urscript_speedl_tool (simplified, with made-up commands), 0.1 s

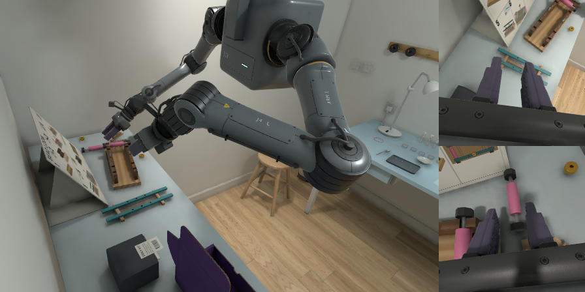R -477 690 1147, -65 67 -37, -50 0 87, 38. L -179 416 640, -58 71 40, 56 0 83, 30. Base. Camera 765, 5 52 85, 99 -10 0

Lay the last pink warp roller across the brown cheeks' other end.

right: speedl(in_tool([0.006, 0.018, 0.041, 0.00, 0.00, 0.00]), a=5)
right: rq_move(153)
left: speedl(in_tool([0.000, 0.000, 0.000, 0.00, 0.00, 0.00]), a=5)
left: rq_move(175)
set_base([0.000, 0.000, 0.00])
